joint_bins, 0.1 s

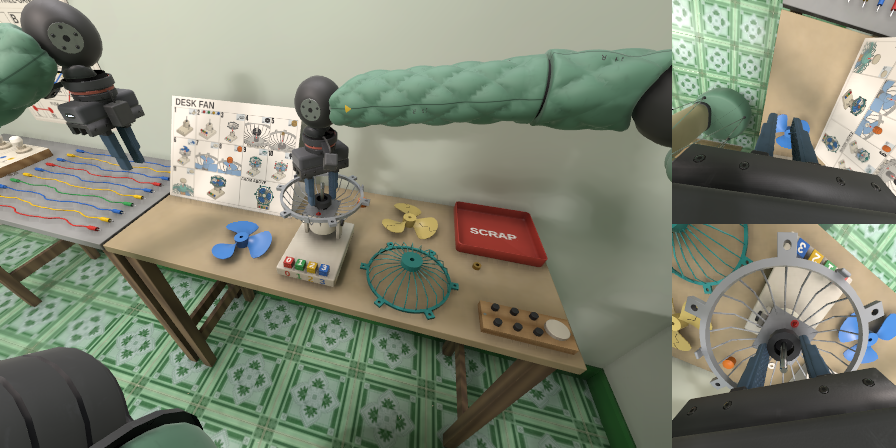R joints 104 5 -97 99 -78 81 -137, 617 255 143, 0 0 -100, -76 65 0, 43. L joints 133 99 -107 125 100 -115 -56, 460 603 246, 0 0 -100, 100 9 0, 20. Torso joints 521. Camera 139 38 509, 71 27 -65, 36 -93 0

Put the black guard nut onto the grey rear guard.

128 128 128 128 128 128 128 77 128 128 128 128 128 128 128 46 128
